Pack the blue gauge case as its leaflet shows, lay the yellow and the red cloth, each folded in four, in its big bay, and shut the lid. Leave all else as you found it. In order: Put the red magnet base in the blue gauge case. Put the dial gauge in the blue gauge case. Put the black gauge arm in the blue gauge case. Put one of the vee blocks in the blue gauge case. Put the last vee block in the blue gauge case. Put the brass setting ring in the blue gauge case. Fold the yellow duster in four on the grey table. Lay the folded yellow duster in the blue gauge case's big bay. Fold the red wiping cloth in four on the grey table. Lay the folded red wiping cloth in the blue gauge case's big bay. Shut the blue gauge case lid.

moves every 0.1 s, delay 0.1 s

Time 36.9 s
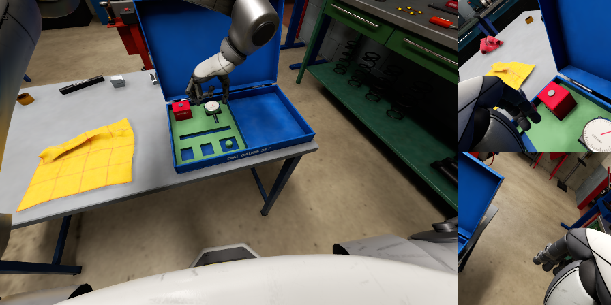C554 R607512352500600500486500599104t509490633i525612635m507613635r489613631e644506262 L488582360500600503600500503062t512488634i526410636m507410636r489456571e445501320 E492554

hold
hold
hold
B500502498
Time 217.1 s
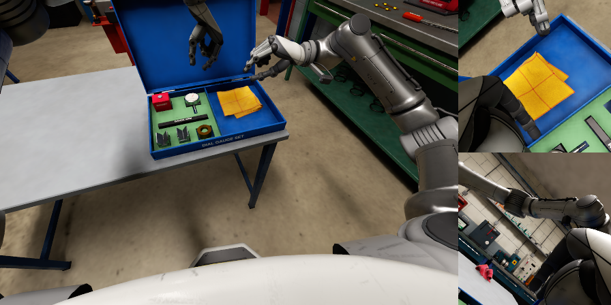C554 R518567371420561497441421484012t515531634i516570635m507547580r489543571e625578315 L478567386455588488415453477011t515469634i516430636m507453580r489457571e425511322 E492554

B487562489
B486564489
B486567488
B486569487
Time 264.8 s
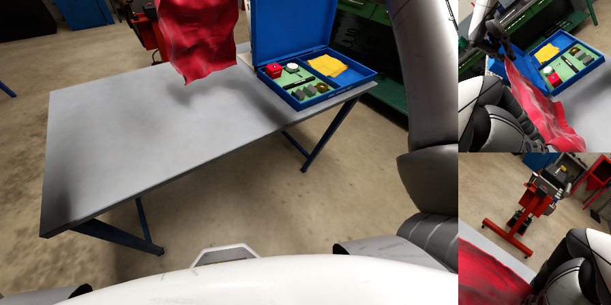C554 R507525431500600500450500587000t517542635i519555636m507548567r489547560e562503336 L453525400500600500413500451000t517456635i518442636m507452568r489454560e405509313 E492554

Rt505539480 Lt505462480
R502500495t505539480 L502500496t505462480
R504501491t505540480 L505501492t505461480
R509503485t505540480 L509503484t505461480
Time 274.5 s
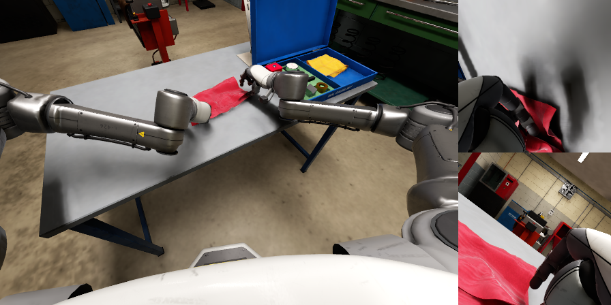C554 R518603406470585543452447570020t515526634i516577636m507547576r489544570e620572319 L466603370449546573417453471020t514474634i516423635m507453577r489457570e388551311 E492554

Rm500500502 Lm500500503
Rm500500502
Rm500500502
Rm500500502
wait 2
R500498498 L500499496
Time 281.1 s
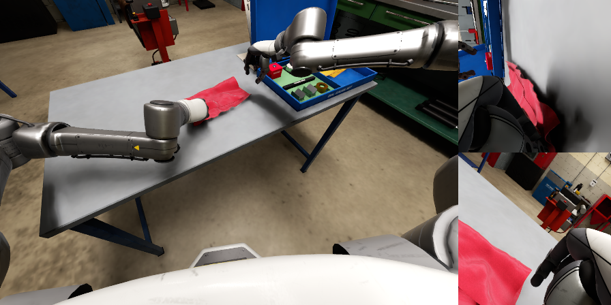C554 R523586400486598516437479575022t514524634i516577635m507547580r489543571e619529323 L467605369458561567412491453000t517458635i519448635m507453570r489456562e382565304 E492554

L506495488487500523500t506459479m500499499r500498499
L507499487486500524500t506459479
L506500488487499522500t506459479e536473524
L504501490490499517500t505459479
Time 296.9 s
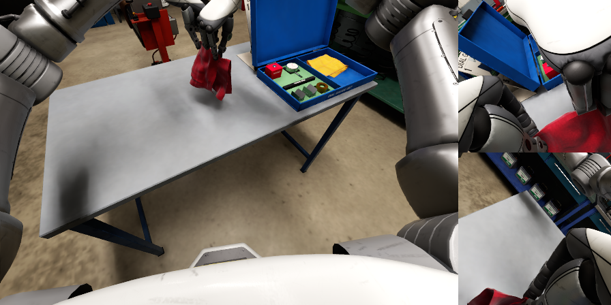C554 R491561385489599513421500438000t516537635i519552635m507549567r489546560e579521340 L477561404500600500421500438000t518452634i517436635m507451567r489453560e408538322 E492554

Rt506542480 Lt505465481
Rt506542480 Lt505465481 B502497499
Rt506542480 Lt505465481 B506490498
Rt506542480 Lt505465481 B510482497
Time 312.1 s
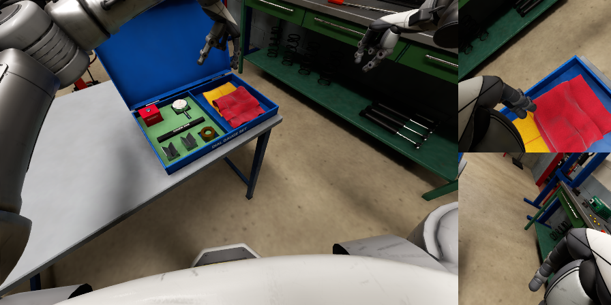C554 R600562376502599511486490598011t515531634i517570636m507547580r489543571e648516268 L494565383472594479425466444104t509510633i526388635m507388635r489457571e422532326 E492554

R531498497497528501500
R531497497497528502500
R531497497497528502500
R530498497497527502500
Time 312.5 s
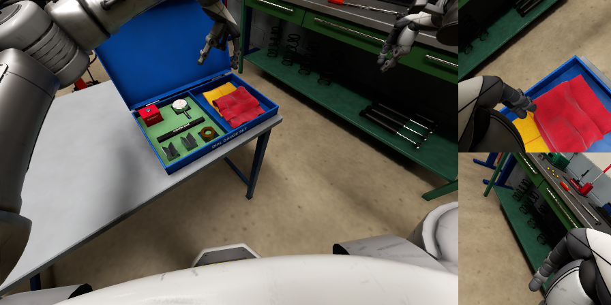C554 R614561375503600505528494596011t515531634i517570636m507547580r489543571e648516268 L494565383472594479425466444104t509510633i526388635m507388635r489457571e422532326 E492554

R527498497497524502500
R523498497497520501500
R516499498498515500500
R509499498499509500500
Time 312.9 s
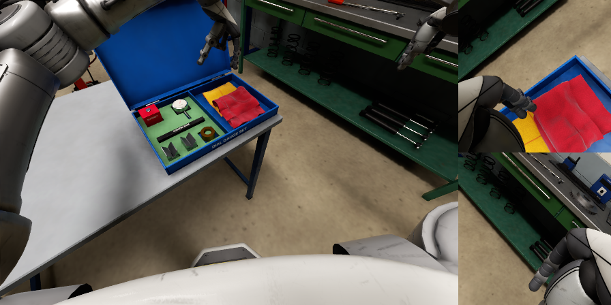C554 R626561374500600501560499580011t515531634i517570636m507547580r489543571e647516270 L494565383472594480425466444104t509510633i526388635m507388635r489457571e422532326 E492554

R503499498499504500500
hold
hold
R499498499500500500500
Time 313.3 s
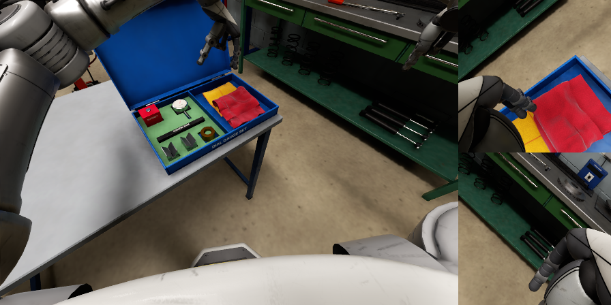C554 R628561374500600499567500575011t515531634i517570636m507547580r489543571e647517272 L494565382472594479425466444104t509510633i526388635m507388635r489457571e422532326 E492554

hold
R499498499 L499498499
R499495499e499495503 L499495498e502494500
R499491499e499490503 L499491498e502490500
R498486499e499487503 L499487498e502487501
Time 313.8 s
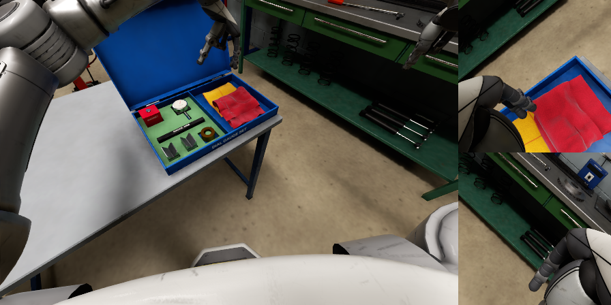C554 R628561374500600499567501574011t515531634i517570636m507547580r489543571e647517272 L494565382472594479425466444104t509510633i526388635m507388635r489457571e422532326 E492554

R499483498e500485503 L499484499e503485501
R499480499e500481503 L499480499e503482501
R499477499e499479503 L499477499e503479501
R499473499e499480503 L499474498e504477500
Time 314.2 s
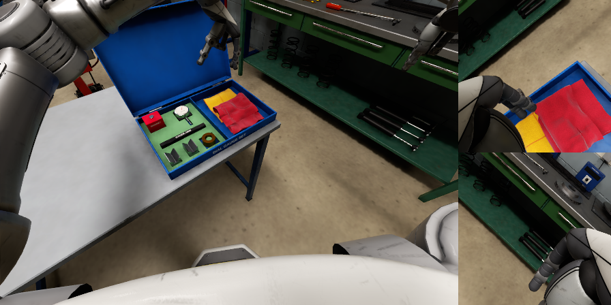C554 R628561374500600499567501575011t515531634i517570636m507547580r489543571e647518272 L494565382472594479425466444104t509510633i526388635m507388635r489457571e422532326 E492554

R499475498e499483503 L499476498e504480501
R499478498e500483503 L499479499e503482501
R499479499e500481504 L499479499e503481501
R499478499e499479503 L499478499e503480501
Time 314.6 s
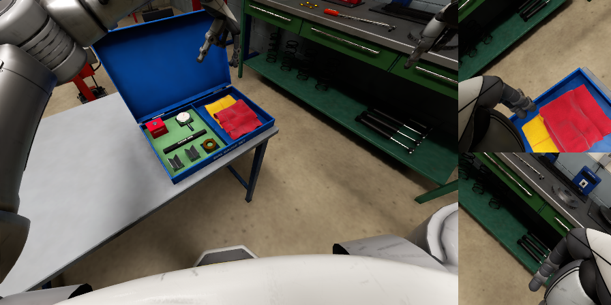C554 R628559374500600499567501575011t515531634i517570636m507547580r489543571e647517272 L494564383472594479425466444104t509510633i526388635m507388635r489457571e422531326 E492554

R499479499e499481503 L499480498e503481501
R499480498e500483503 L499481498e503482501
R499480498e500481503 L499479499e503481501
R499478499e499479503 L499478499e503479501
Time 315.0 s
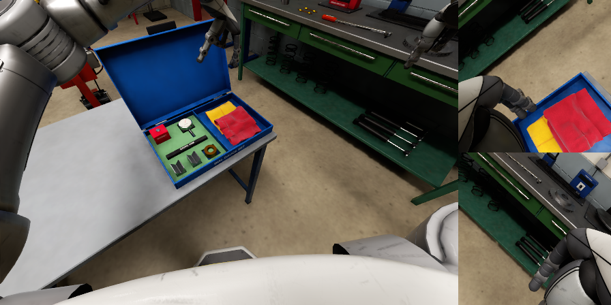C554 R628559374500600499567501575011t515531634i517570636m507547580r489543571e647517272 L494564382472594479425466444104t509510633i526388635m507388635r489457571e422531326 E492554

R499477499e499480503 L499479498e503480501
R499478499e500481503 L499479498e503482501
R499478498e500480503 L499478498e503480501
R499477498e499479503 L499477499e503478501
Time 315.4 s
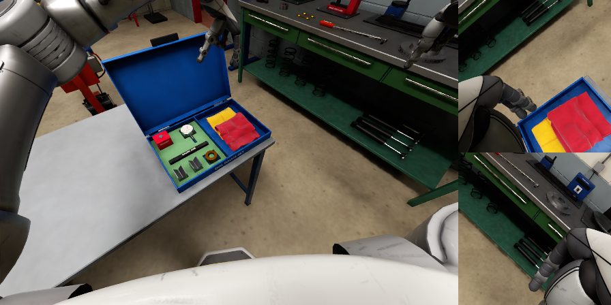C554 R628559374500600499567501575011t515531634i517570636m507547580r489543571e647517272 L494564382472594479425466444104t509510633i526388635m507388635r489457571e422531326 E492554

R499478498e499480503 L499478499e503480501
R499479499e499481504 L498479498e503481501
R499480499e499482504 L499480498e503482501
R499479499e500482504 L499481499e503482501
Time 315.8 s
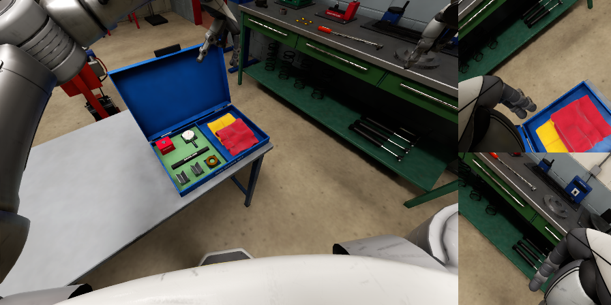C554 R628559374500600499567501574011t515531634i517570636m507547580r489543571e647517272 L494563382472594479425466444104t509510633i526388635m507388635r489457571e422531326 E492554

R499478499e500480503 L499479499e503480501
R499478498e499479503 L499478498e503479501
R498479498e499481503 L499479498e503481501
R498479498e499482504 L499480498e503482501
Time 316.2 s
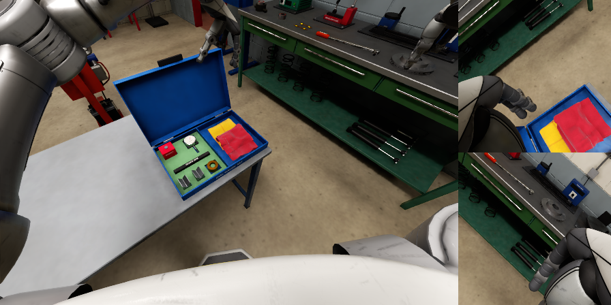C554 R628559374500600499567501574011t515531634i517570636m507547580r489543571e647517271 L494564382472594479425466444104t509510633i526388635m507388635r489457571e422531325 E492554

R499479499e500481504 L499480498e503481501
R499479499e500480504 L499479498e503480501
R499477498e499479503 L498477499e503479501
R499478498e499480503 L498478499e504480501
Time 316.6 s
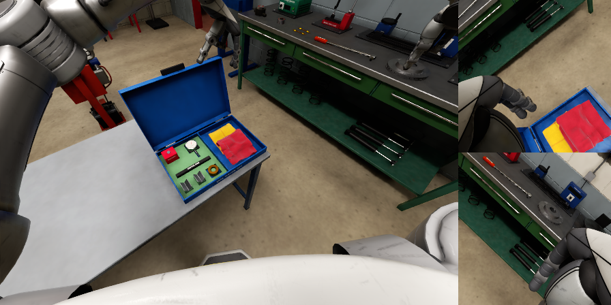C554 R628560374500600499567501574011t515531634i517570636m507547580r489543571e647517271 L494564382472594479425466444104t509510633i526388635m507388635r489457571e422532325 E492554

R499478498e499482504 L499479498e504481501
R499480499e500482504 L499480498e504482501
R499480499e500481504 L499481498e503482501
R499482499e500480503 L499483498e502482501
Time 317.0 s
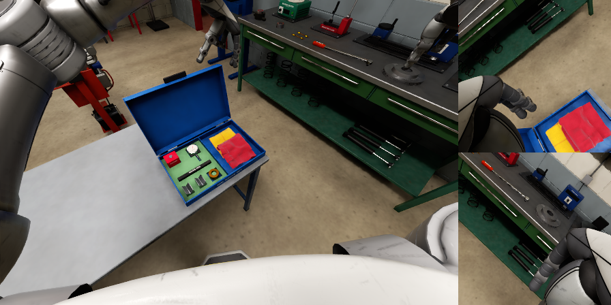C554 R628560374500600499567501574011t515531634i517570636m507547580r489543571e647517271 L494564382472594479425466444104t509510633i526388635m507388635r489457571e422531325 E492554

R499485498e499483503 L499486498e503485501
R499489498e499489503 L499489498e503490501
R498493498e500497504 L499493499
Re500499503
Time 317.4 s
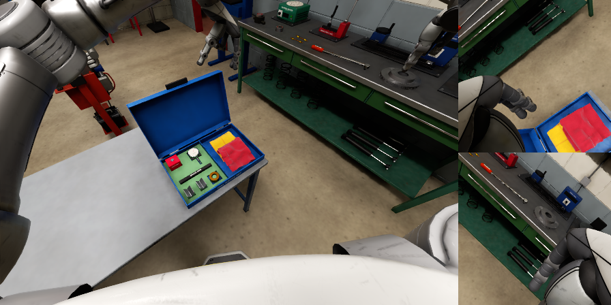C554 R628561374500600499567500575011t515531634i517570636m507547580r489543571e647516271 L494565382472594480425466444104t509510633i526388635m507388635r489457571e422531326 E492554

R499499499
hold
hold
hold
L494500501499497499500t501494501i500505501m500504500
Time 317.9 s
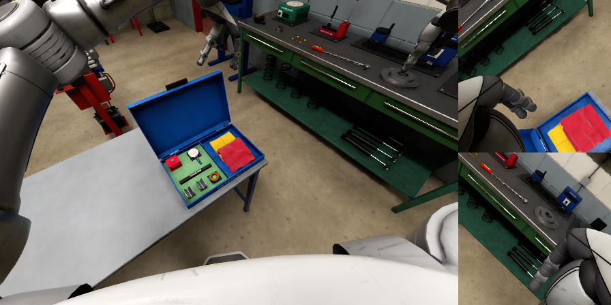C554 R628561374500600499567501575011t515531634i517570636m507547580r489543571e647516271 L494566382472594479425466444104t509510633i526388635m507388635r489457571e422531325 E492554

L489503505498492498500t501490501i500509501m500507500
L482507512497485497500t502489500i500511500m500510500
L476511517496480496500t502490500i500510500m500510500
L472513520495476495500t502490500i500510500m500510500
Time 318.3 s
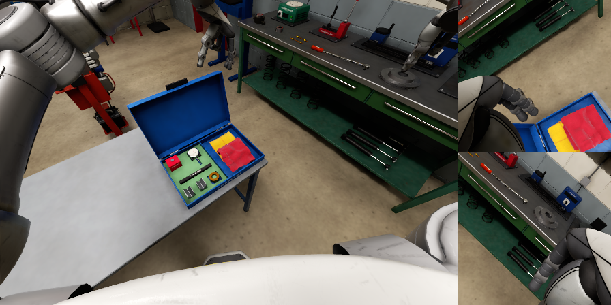C554 R628561374500600499567501575011t515531634i517570636m507547580r489543571e647516271 L490567385478594474431466436088t510500634i526398636m507395635r489457571e419533325 E492554

L470513521495474494500t502490500i500510500m500510500
L469513521496474494500t502489500i500510499m500511500
L469514520497474493500t502489500i500510499m500511500
L470514520497474493500t501491500i500505500m500511500
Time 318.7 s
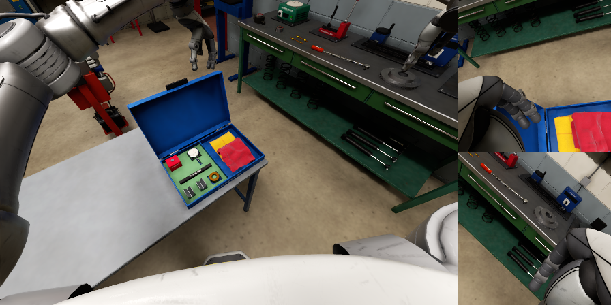C554 R628561374500600499567501575011t515531634i517570636m507547580r489543571e647516271 L478574394498592462457465417062t512488634i526411635m507409635r489457571e414537324 E492554

L468514520498474493500t500498500i500504500m500505500
L469514519499475493500t500498500i500504500m500504500
L469514519499475492500i500501500m500501500e487510495
L469514518500474492500t501489499i499505500m500506499r500500498
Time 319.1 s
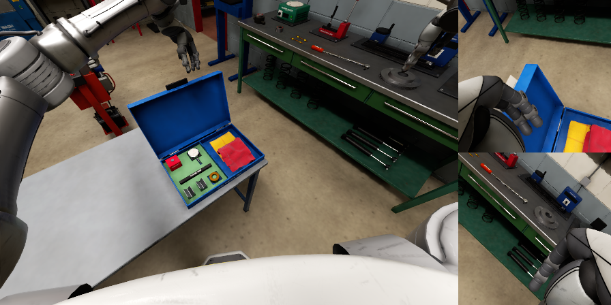C554 R628561374500600499567501575011t515531634i517570636m507547580r489543571e647516271 L467580404524589462487464408046t513481634i526418635m507418635r489457571e408543322 E492554

L470514518501474492500t500499500i500501500m500501500r500500501
L470514517502474492500t500496500i500503500m500503500r499500500
L470514517502474493500t499504501i500499501m500498501r500500501
L470514517503474493500i500499500
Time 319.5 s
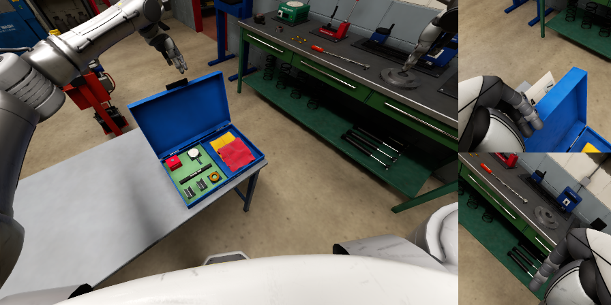C554 R628561374500600499567501575011t515531634i517570636m507547580r489543571e647516271 L455586413547585476519464409038t514476634i526421635m507422635r489457571e401548319 E492554

L472514517504474493500
L476516513504477494500
L482517509503482495500
L490520503502489497500e498513497
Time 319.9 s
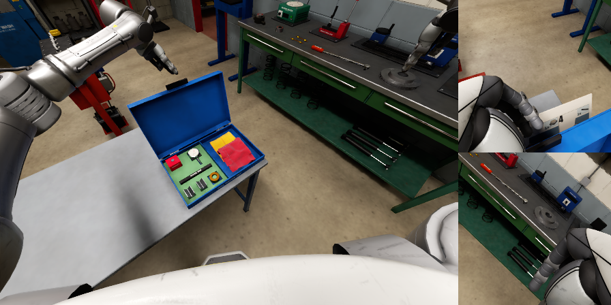C554 R628561374500600499567501575011t515531634i517570636m507547580r489543571e647516271 L443593422560580500548464420042t514478634i525420635m507420636r489457571e396555316 E492554

L497522498501495499500e500512498
L501522495501498500500e501513499
L503521494
L502515495
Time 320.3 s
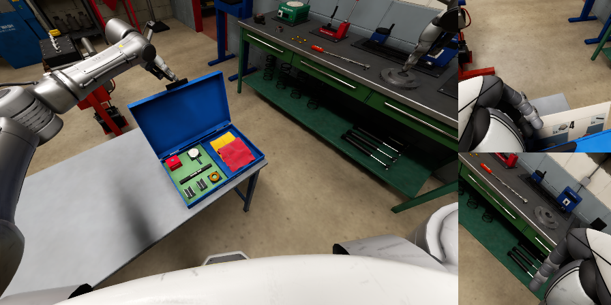C554 R629561374500600499567501574011t515531634i517570636m507547580r489543571e647516271 L441602423561579508556464425042t514478634i525420635m507420636r489457571e394561314 E492554

L501509496
L500504497
hold
hold
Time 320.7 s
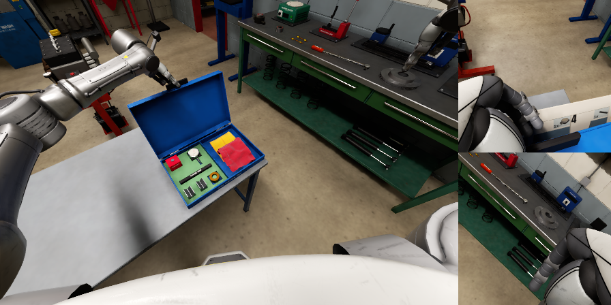C554 R629561374500600499567501574011t515531634i517570636m507547580r489543571e647516271 L442607422561579508556465425042t514478634i525420635m507420636r489457571e394564313 E492554

hold
L501497495501500500500
L503496492
L507496487502500501500
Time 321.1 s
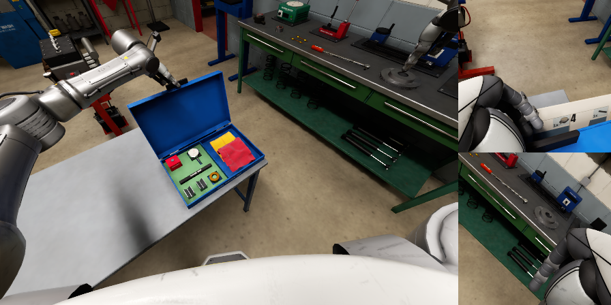C554 R628561374500600499567501575011t515531634i517570636m507547580r489543571e647516271 L443607421561579509556465425042t514478634i525420635m507420636r489457571e393564312 E492554

L510495483504500503500
L514495478505500504500
L518495474505500503500
L522496469506500504500
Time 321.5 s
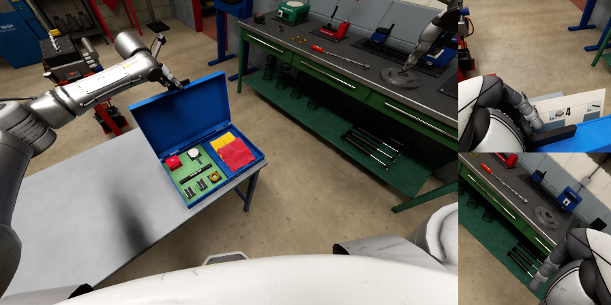C554 R629561374500600499567501575011t515531634i517570636m507547580r489543571e648516271 L448604414557581514558473423042t514478634i525420635m507420636r489456571e389565309 E492554

L525498464507500505500e491508491
L527501461508500505500e494511492
L528505460508500505500e497515493
L529509460508500505500r500500502e502520495
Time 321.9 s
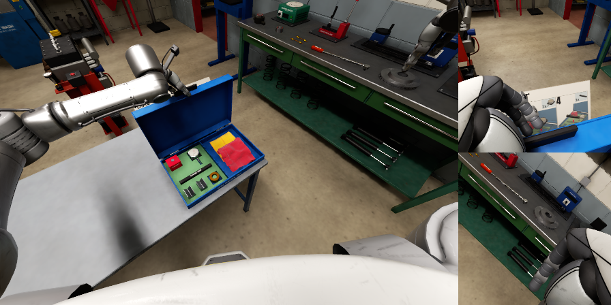C554 R629561374500600499567501575011t515531634i517570636m507547580r489543571e647516272 L458603400549584524560487421042t514478634i525420635m507420636r489457570e384568306 E492554

L528512461508501505500r499500503e506522497
L528515463509501505500e509523498
L528517463509500505500r500500503e512524499
L527517463509500505500r500500501e515524500
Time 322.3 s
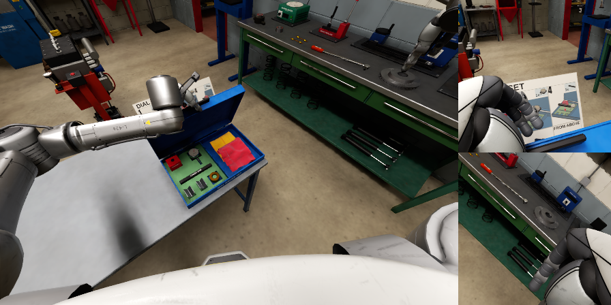C554 R628561374500600499567501574011t515531634i517570636m507547580r489543571e647516272 L470607384542584535560503420042t514478634i525420635m507420636r489457572e386576304 E492554

L526519463509501506500r500500499e517525500
L525522464509501506500e520527500
L523525466508500506500e521528499
L521527468508500506500e524526499
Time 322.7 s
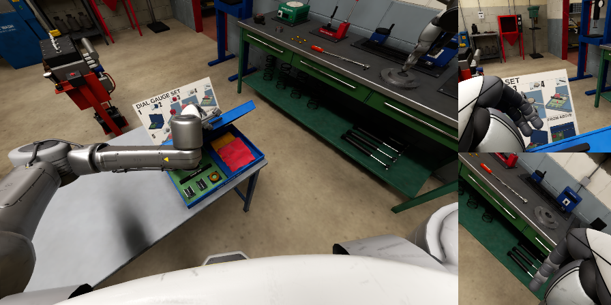C554 R628561374500600499567501574011t515531634i517570636m507547580r489543571e647516272 L481616370534582546559520421043t514479635i525420635m507420636r489457572e393587304 E492554

L520530470508500507500e524526497
L519532472509500507500e525527496
L518534473509500506500t500499499e525526494
L517537475508500506500e524525493
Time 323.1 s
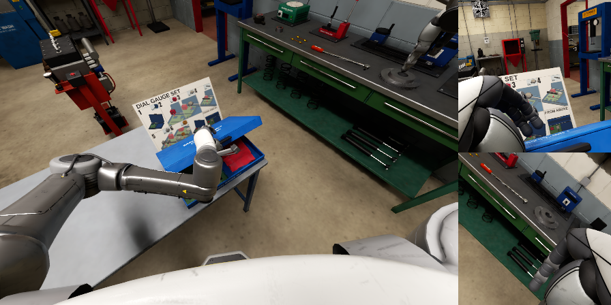C554 R628561374500600499567501574011t515531634i517570636m507547580r489543571e647516272 L490629358526578557556536425043t514479634i525420635m507420636r489457572e403599303 E492554

L515537478508500506500
L513537481508500506500e520531482
L511536484507501505500e517535473
L507532487506501504500t500498500e514531473
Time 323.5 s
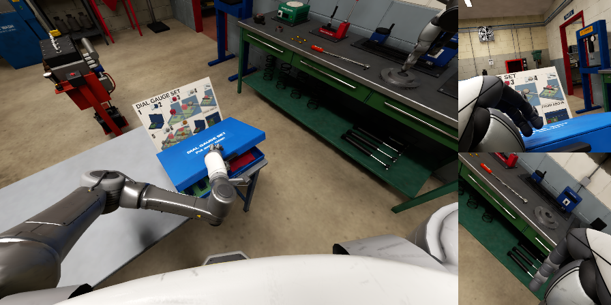C554 R628561374500600499567501574011t515531634i517570636m507547580r489543571e647516272 L496646350518573566552550431044t514480634i526420635m507420636r489457572e413611297 E492554

L505527490506500504500e512521481
L504523492505500504500t500497500e511516484
L503522494504500503500e510516482
L502522494504500503500
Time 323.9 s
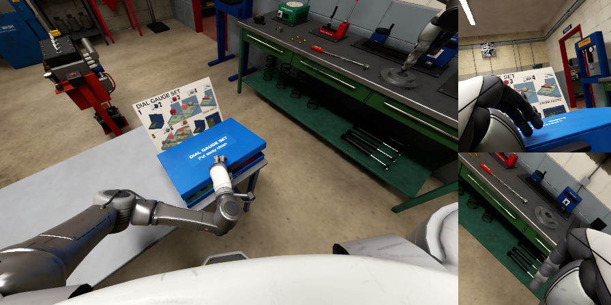C554 R628561374500600499567501575011t515531634i517570636m507547580r489543571e647516272 L499658346514568572548559435044t514480634i525420635m507420636r489457572e419622288 E492554

L502521494504500503500
L502521495504500502500t501497500
L501519496503500502500
L501514497502501502500t501496500
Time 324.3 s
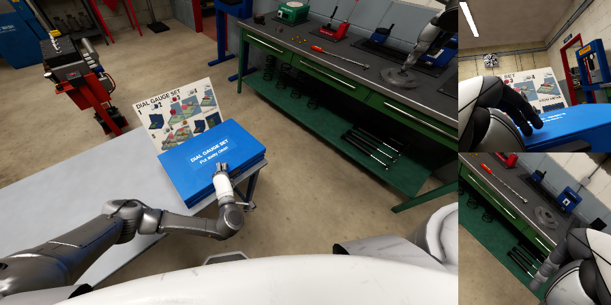C554 R628561374500600499567501575011t515531634i517570636m507547580r489543571e647516272 L500667344511563577546565440044t514479634i525420635m507418636r489457572e423627282 E492554

L500511499501500501500
L499507500500500500500t500499500m500505499e503504495
Lt500501500m499506499
Lt500501500
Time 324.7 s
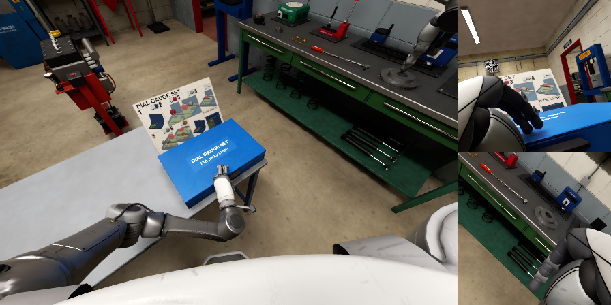C554 R628561374500600499567501575011t515531634i517570636m507547580r489543571e647516273 L500670344510561578544568441043t514477634i525420635m508416636r489457572e426629280 E492554

Lt500501500m499507499
Lt499503500i500497500m499505499
Lt499508500i500494500m499501499
L500499499t498510500i500491501m499496500
L501497496t499507500i500493500m499495500
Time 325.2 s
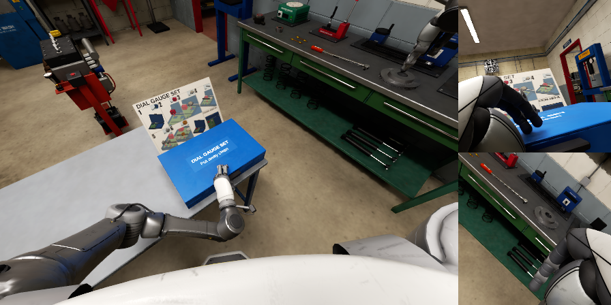C554 R628561374500600499567501575011t515531634i517570636m507547580r489543571e647516273 L500670344510562578544568441052t513483634i526416635m507416635r489457572e425629280 E492554

L503495494m499495500
L506493490i500499500m500497500e503505492
L508488487e504509487
L508478486499500499500
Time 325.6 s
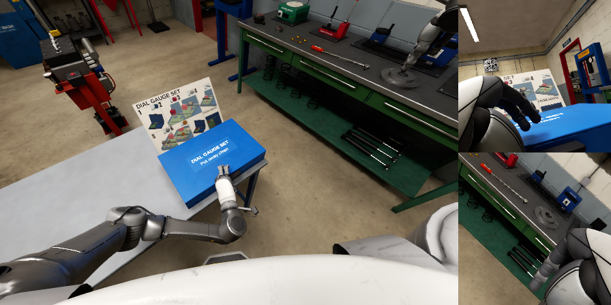C554 R628561374500600499567501575011t515531634i517570636m507547580r489543571e647516272 L503668341510562577544567440062t512488634i526410635m506411635r489457572e426630278 E492554

L507466488498500498500e498504493
L502455495495500496500e494502493
L498448502492500493500e492498500
L494448506490500492500e493494508
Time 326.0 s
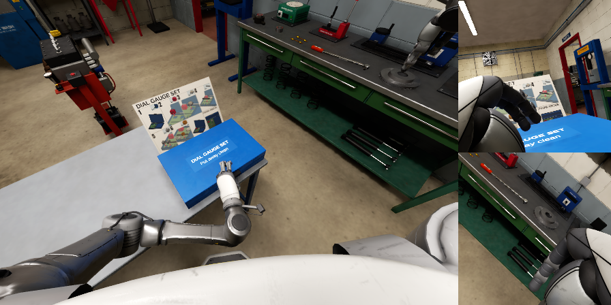C554 R628561374500600499567501574011t515531634i517570636m507547580r489543571e647516272 L505652338513567573547561436062t512488634i526410636m506410635r489457572e425632274 E492554

L493451507489500492500e495493511
L494463506492500493500e499494510
L496476503495500495500
L498488501
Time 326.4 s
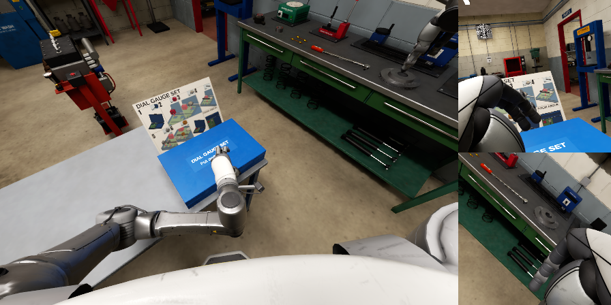C554 R628561374500600499567501575011t515531634i517570636m507547580r489543571e647516272 L503635340521575563553545428062t512488634i526410636m506410635r489457572e422630278 E492554

hold
hold
hold
hold
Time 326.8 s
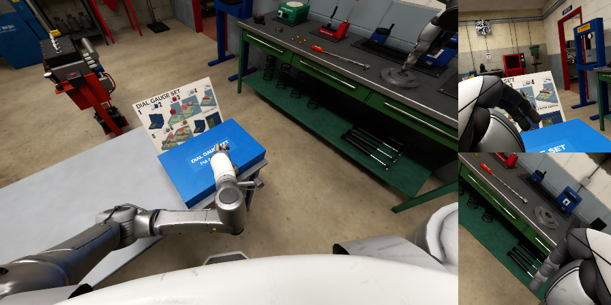C554 R628561374500600499567501574011t515531634i517570636m507547580r489543571e647516272 L503633341522575562553544428062t512488634i526410636m506410635r489457572e422629278 E492554

hold
L498500499
hold
L499499499
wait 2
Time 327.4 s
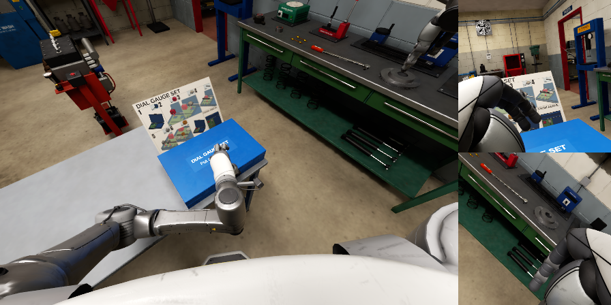C554 R628561374500600499567501575011t515531634i517570636m507547580r489543571e647516272 L503633341522575562553544428062t512488634i526410636m506410635r489457572e422629278 E492554

hold
hold
hold
hold
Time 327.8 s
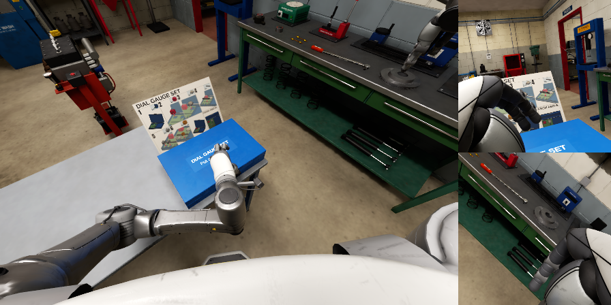C554 R628561374500600499567501575011t515531634i517570636m507547580r489543571e647516272 L503633341522575562553544428062t512488634i526410636m506410635r489457572e422629278 E492554

hold
hold
hold
hold
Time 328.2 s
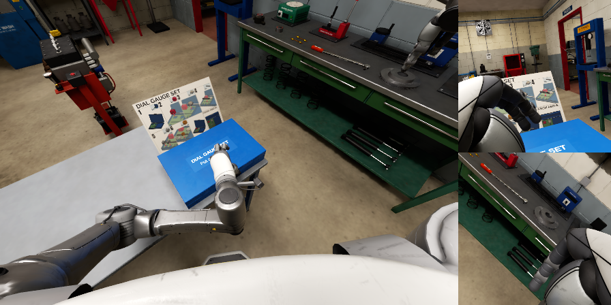C554 R628561374500600499567501575011t515531634i517570636m507547580r489543571e647516272 L503633341522575562553544428062t512488634i526410636m506410635r489457572e422629278 E492554

done
